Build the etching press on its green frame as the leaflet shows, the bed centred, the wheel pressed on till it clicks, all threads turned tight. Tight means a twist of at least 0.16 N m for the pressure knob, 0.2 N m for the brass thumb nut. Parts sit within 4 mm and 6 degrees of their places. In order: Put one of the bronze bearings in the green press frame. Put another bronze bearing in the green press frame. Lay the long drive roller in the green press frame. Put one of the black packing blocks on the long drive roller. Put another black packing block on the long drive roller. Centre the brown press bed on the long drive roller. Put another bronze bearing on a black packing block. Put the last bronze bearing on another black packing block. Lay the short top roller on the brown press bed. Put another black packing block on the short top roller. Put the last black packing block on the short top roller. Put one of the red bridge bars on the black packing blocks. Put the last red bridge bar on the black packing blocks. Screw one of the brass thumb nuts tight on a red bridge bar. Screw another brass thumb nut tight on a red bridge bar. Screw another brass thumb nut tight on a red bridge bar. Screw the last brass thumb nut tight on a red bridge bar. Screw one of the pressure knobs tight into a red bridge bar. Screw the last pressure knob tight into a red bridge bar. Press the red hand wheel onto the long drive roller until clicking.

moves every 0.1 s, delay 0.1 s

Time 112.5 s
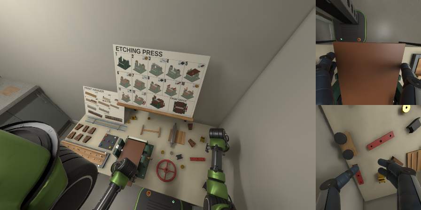C550 R598714317492600504410492542043t500470645i512530647m488530646e561660239 L445717281498600493405500533126t500584641i512419643m488420643e426642203

L493500476
L495501484
hold
hold
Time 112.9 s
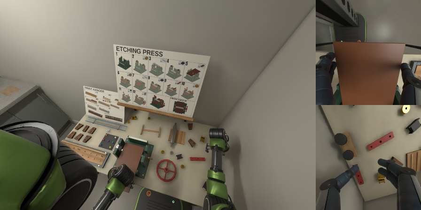C550 R598714317492600504410492542043t500470645i512530647m488530646e562660240 L443717275498600493406500533126t500583641i512419643m488420643e420637201

hold
hold
hold
L500500498500501500500t500498501i500502501m500501501
L500499499t500499500i500499500m500499500
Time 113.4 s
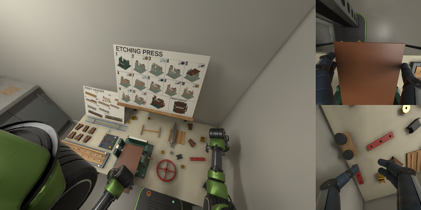C550 R598714317492600504410492542043t500470645i512530647m488530646e561660240 L443717274498600493406500533126t500584641i512419643m488420643e419637200

L500493499t500501499i500498499m500499499
L500487501t500503498i500497498m500497498
L500489503500499500500t500504497i500496497m500496497
L501496504t500508494i500492493m500491493
